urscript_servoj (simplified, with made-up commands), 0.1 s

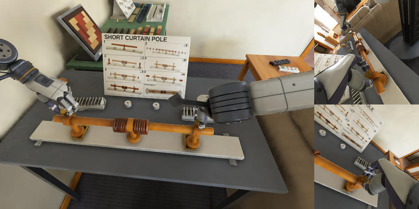R joints 113 37 -113 133 59 -78 106, 450 -100 154, 0 0 -100, 100 -6 0, 16, tips 11 30 123, 24 60 125, 7 61 125, -10 43 56, -22 42 51. L joints 73 77 -69 96 123 -85 -76, 450 367 155, 0 0 -100, 7 100 0, 34, tips 16 -22 124, 24 -71 125, 6 -72 125, -10 -41 63, -22 -39 56. Torso joints 627. Base. Camera 130 8 559, 69 7 -72, 10 -100 0
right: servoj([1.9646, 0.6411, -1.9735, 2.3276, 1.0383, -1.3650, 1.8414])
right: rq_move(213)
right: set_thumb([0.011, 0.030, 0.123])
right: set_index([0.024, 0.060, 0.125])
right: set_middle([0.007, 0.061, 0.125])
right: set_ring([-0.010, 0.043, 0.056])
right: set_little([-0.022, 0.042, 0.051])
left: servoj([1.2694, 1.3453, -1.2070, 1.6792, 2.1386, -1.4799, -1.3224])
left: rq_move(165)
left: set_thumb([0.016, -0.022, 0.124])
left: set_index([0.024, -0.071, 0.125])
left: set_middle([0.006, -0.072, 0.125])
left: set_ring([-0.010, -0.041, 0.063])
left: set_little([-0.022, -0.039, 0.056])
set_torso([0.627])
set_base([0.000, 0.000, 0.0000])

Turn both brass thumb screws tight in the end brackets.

right: servoj([1.9646, 0.6386, -1.9728, 2.3264, 1.0411, -1.3692, 1.8470])
right: rq_move(247)
right: set_thumb([0.012, 0.030, 0.123])
right: set_index([0.024, 0.061, 0.125])
right: set_middle([0.007, 0.062, 0.125])
right: set_ring([-0.010, 0.044, 0.056])
right: set_little([-0.021, 0.041, 0.052])
left: set_thumb([0.015, -0.023, 0.124])
left: set_index([0.024, -0.072, 0.125])
left: set_ring([-0.010, -0.041, 0.065])
left: set_little([-0.022, -0.039, 0.059])
set_base([0.000, 0.000, -0.0001])
